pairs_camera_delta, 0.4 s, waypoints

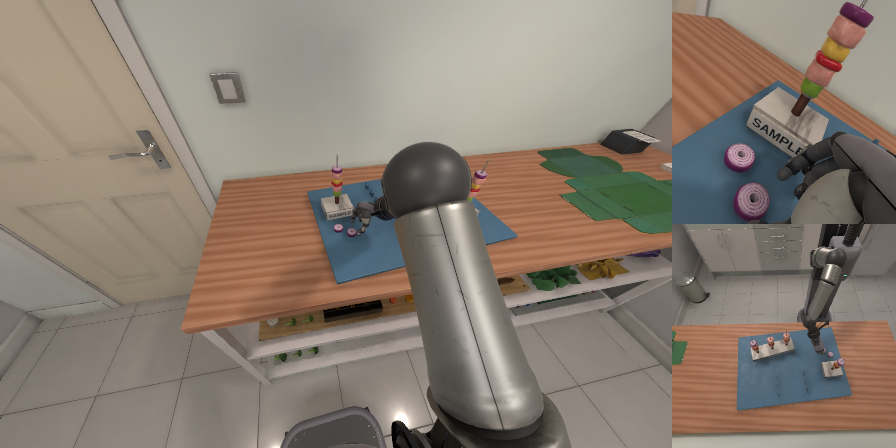R 62 6 695, -36 72 59, -29 -69 67, 27, tips 12 12 104, 13 66 105, 5 37 62, -8 34 55. Base. Camera 545, 0 -70 -72

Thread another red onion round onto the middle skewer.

position x=-7 y=+10 z=+7 rotation rx=-0.6 ry=-0.1 rz=+0.1 thumb thumb_x=+0 thumb_y=+0 thumb_z=+0 index index_x=+0 index_y=+0 index_z=+0 middle middle_x=+0 middle_y=+0 middle_z=+0 ring ring_x=+0 ring_y=+0 ring_z=-1
